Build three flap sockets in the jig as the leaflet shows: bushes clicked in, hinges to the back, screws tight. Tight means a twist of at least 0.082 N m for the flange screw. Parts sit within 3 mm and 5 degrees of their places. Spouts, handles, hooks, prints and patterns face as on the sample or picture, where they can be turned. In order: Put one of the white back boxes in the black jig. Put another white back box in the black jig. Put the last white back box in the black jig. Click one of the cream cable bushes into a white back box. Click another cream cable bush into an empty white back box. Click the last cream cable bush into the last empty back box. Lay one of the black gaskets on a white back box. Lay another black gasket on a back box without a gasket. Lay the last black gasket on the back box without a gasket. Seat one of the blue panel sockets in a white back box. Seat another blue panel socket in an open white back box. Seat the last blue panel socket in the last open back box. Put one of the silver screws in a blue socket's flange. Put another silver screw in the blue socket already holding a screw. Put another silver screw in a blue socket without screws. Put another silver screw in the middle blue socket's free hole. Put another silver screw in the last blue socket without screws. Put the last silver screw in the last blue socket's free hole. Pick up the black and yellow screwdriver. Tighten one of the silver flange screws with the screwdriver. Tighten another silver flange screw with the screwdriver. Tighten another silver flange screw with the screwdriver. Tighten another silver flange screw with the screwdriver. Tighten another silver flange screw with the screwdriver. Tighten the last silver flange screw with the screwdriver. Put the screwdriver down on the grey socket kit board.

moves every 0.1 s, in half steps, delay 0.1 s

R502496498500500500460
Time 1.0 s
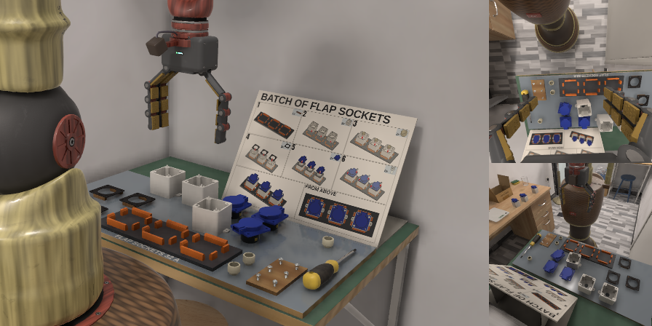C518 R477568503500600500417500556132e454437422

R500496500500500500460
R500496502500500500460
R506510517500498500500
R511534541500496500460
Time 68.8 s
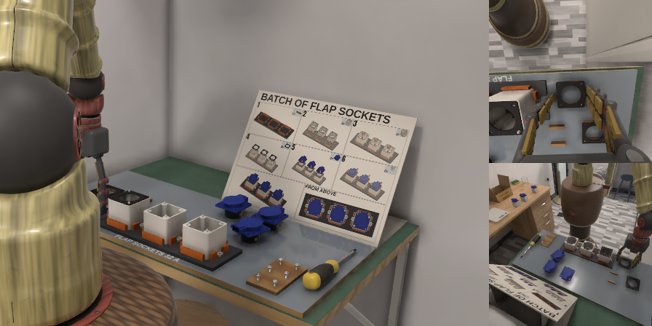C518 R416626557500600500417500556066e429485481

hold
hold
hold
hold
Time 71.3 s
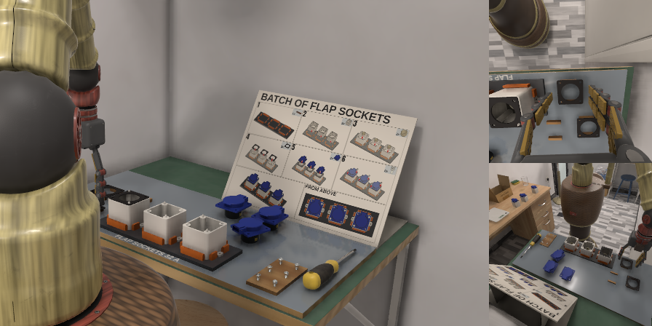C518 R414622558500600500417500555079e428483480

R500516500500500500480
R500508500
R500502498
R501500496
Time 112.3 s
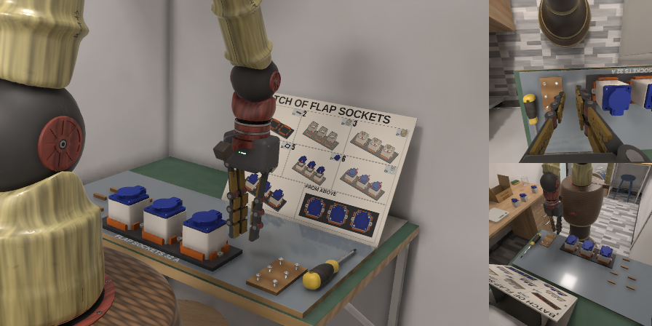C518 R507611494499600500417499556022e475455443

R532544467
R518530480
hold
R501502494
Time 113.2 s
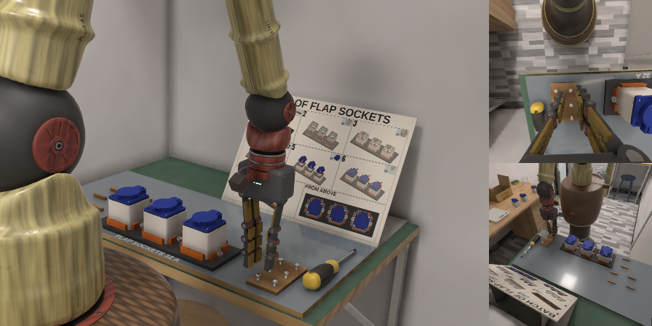C518 R513620489500600500417500556022e483461445

R502498500
hold
hold
hold
R499506496
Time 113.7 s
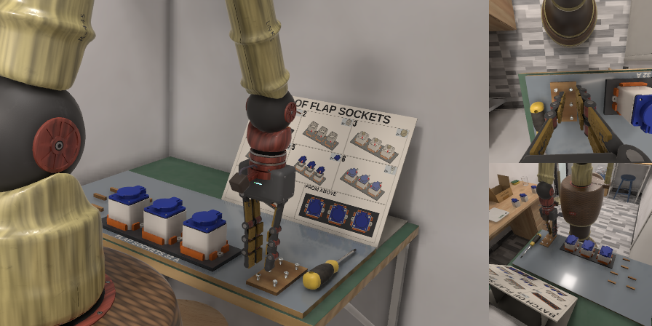C518 R513620489500600500417500556022e483461445

R499516496
R500520498
R502514500500500500485
R500508498
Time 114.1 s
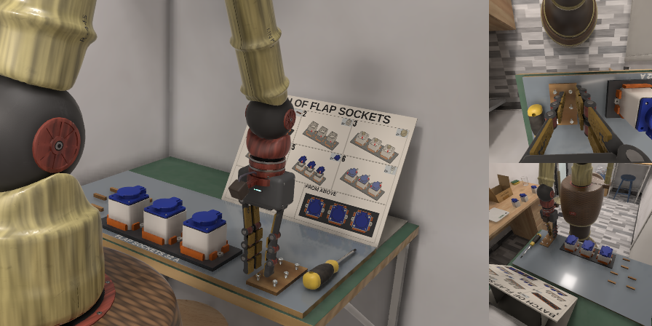C518 R513623489500600500417500556022e484463447

R499504496
hold
hold
hold
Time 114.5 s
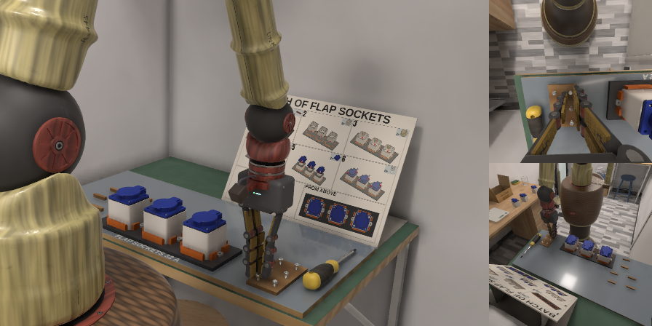C518 R513625489500600500417500556008e484464447

R502498498500500500497
hold
hold
hold
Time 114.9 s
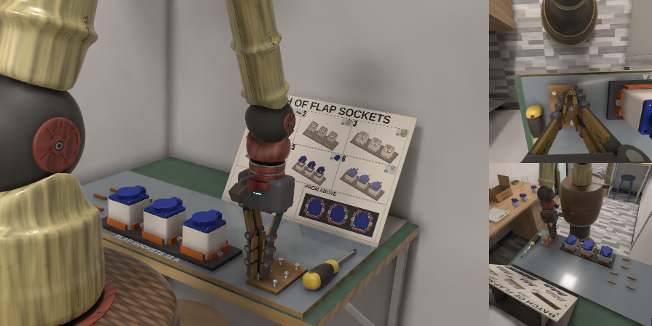C518 R513625489500600500417500556008e484464447

R500480498
R500460498
R496438501
R492432502
R484432510
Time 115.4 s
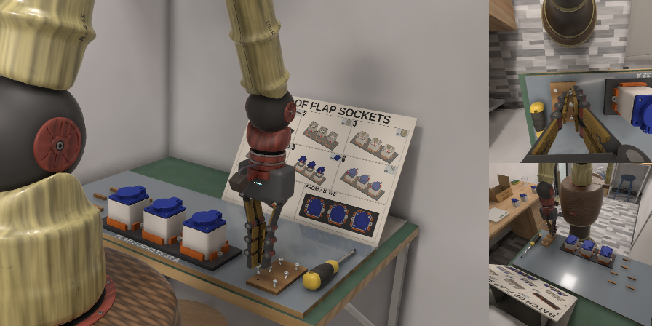C518 R513618489500600500417500556008e482460444

R477442515
R466452523
R455460530
R444470536
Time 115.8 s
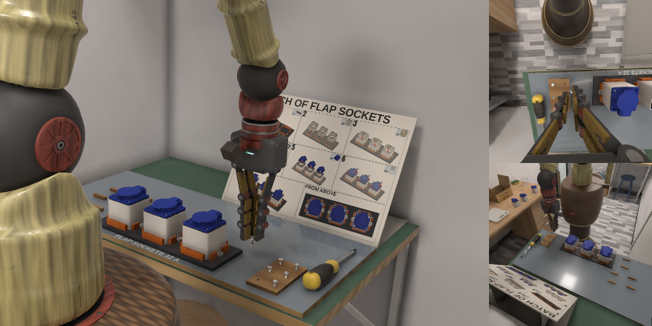C518 R508607492500600500417500556008e475453440

R437478542
R426484548
R416484556
R410486560
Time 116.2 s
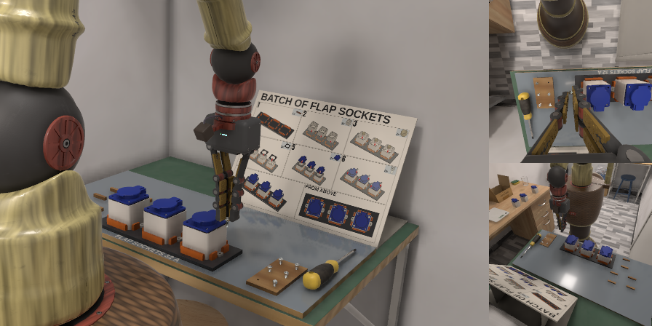C518 R496602501501600499417501556008e468451442

R409486562
R408488560
R409486562502500502500
R411486562
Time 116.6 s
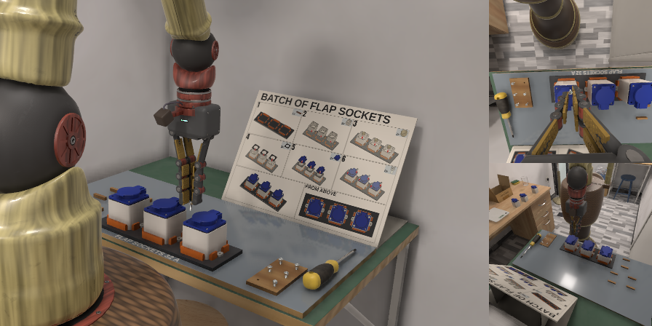C518 R477600514501600499417501556008e459452447

R411486562
R408486560
R408486560
R412488559
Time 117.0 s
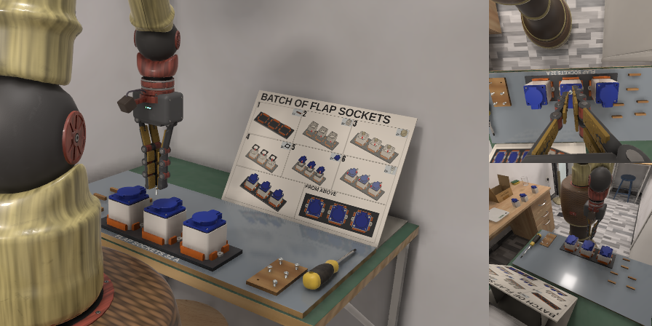C518 R458598527501600499417501556008e451454453

R418494556
R428502548
R441512539
R457524527
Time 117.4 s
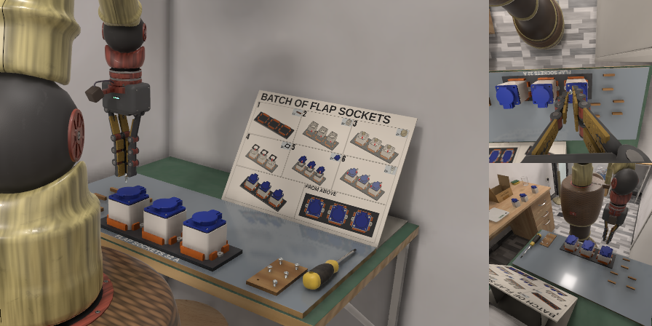C518 R441597539501600499417501556008e443458460

R471534518
R485534507
R496528501
R500514498
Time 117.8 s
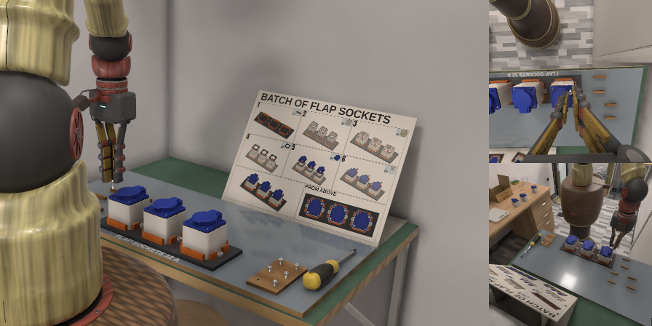C518 R434604543501600499417501556008e439464466

hold
hold
hold
R502496498
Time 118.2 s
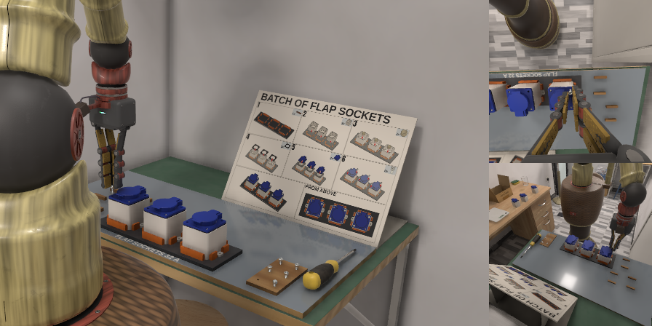C518 R434606544500600500417500556008e439465466

R502498498
R502502498
R502504498
R502504498
R500502498
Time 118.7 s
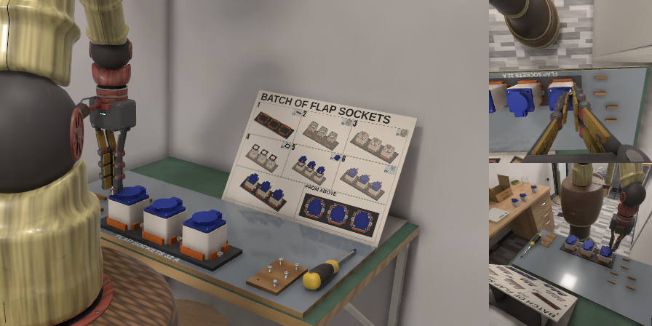C518 R434607544500600500417500556008e439465467

R499502496
hold
R502498498
hold
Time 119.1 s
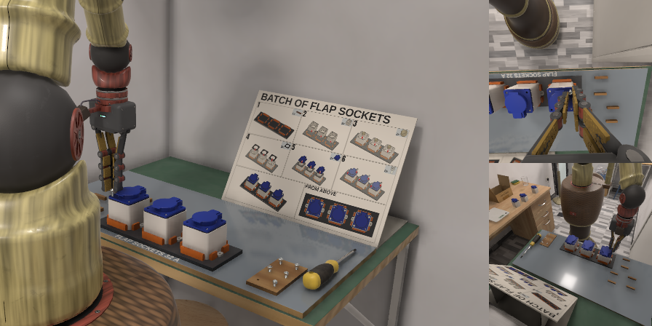C518 R434608544500600500417500556008e439466467

hold
R502498498500500500509
hold
hold
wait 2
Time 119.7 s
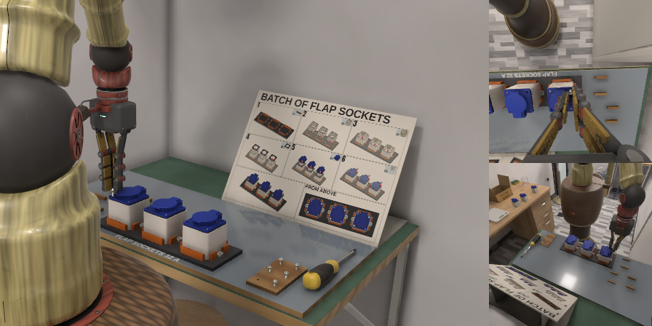C518 R434608544500600500417500556009e439466468

hold
R501498496
hold
hold
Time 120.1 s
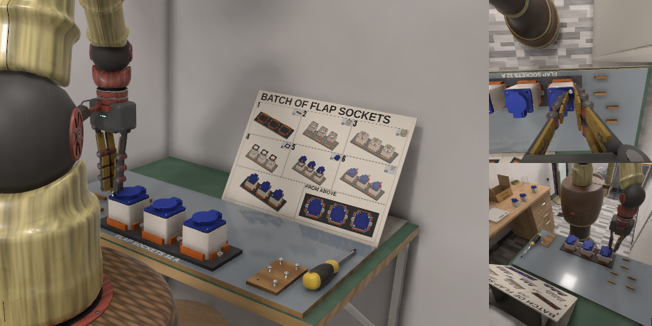C518 R434608544500600500417500556016e439466468

hold
R501488496
R509478492500500500505
R531472481
R556474466
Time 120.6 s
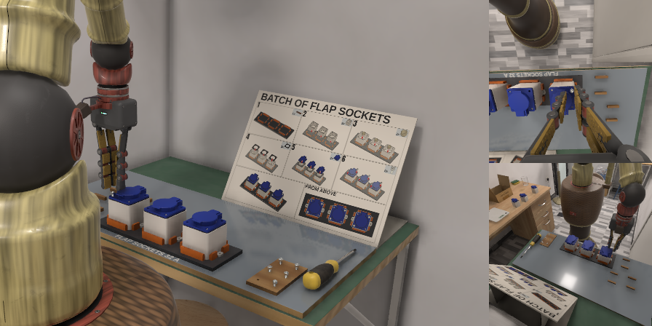C518 R435605543500600500417500556017e440465466

R578482453
R591490448
R597494445
R597496445
